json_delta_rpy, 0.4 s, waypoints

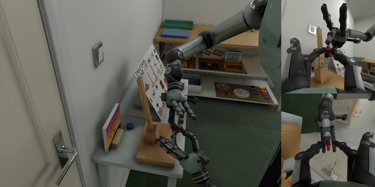R 388 78 194, -14 86 -50, -34 43 84, 27, tips 0 -23 145, 23 95 136, 0 21 146, -23 97 134. L 377 94 181, 53 -63 57, -77 -64 2, 9, tips 0 15 144, 23 -84 143, 0 -12 146, -23 -82 144. Base. Camera 409 691 727, 16 -83 -54, -98 -19 0

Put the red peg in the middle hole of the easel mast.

{"right": {"position": {"x": 3.9, "y": -31.0, "z": 22.3}, "rotation": {"roll": -2.0, "pitch": 0.4, "yaw": 1.0}, "grip": 0.24, "thumb": {"thumb_x": 0.0, "thumb_y": -2.0, "thumb_z": 0.0}, "index": {"index_x": 0.0, "index_y": 5.9, "index_z": -4.4}, "middle": {"middle_x": 0.0, "middle_y": 2.0, "middle_z": 0.0}, "ring": {"ring_x": 0.0, "ring_y": 5.4, "ring_z": -5.0}}, "left": {"position": {"x": 17.1, "y": 14.5, "z": -11.5}, "rotation": {"roll": 9.3, "pitch": 2.0, "yaw": 5.5}, "grip": 0.00, "thumb": {"thumb_x": 0.0, "thumb_y": -7.7, "thumb_z": -2.7}, "index": {"index_x": 0.0, "index_y": -4.4, "index_z": -3.0}, "middle": {"middle_x": 0.0, "middle_y": 13.0, "middle_z": -5.2}, "ring": {"ring_x": 0.0, "ring_y": 0.5, "ring_z": 0.3}}, "base": {"forward": -0.1, "left": -0.1, "turn_left": 0.0}}
